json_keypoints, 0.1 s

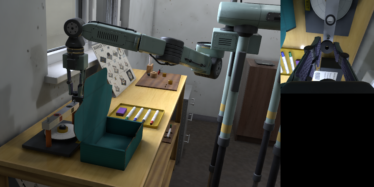R 717 407 157, -1 -1 -100, 100 10 -1, 28. Base. Camera 232 1385 521, 21 -92 -32, -97 -25 7
{"arm": {"points": [718.0, 407.8, 276.5, 693.5, 404.4, 156.7, 740.9, 409.1, 156.3]}, "base": [0.0, 0.0, 0.000]}

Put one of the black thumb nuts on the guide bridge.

{"arm": {"points": [721.9, 417.4, 273.1, 703.1, 414.7, 153.2, 739.6, 419.8, 153.0]}}
